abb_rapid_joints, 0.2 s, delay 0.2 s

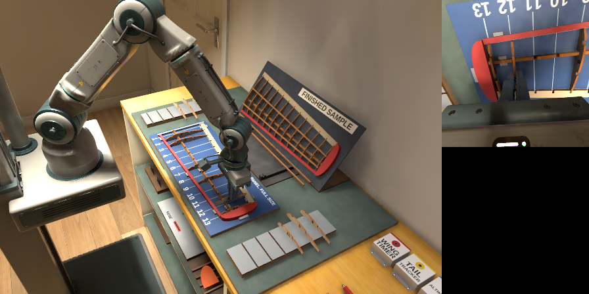R joints 29 36 -12 109 12 36 -48, 444 -302 51, 0 0 -100, 2 100 0, 3. Torso joints 540. Base. Camera 66 -926 801, 37 69 -62, 89 -46 2
MoveAbsJ [28.8,36.4,-12.1,108.5,12.4,36.3,-47.6], vmax, fine, tool0;
g_MoveTo 2.7;
Set_torso [540.2];
Set_base [0.0,0.0,0.0];

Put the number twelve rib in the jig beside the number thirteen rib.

MoveAbsJ [29.4,36.5,-11.3,109.3,12.1,35.1,-49.5], vmax, fine, tool0;
g_MoveTo 0.0;
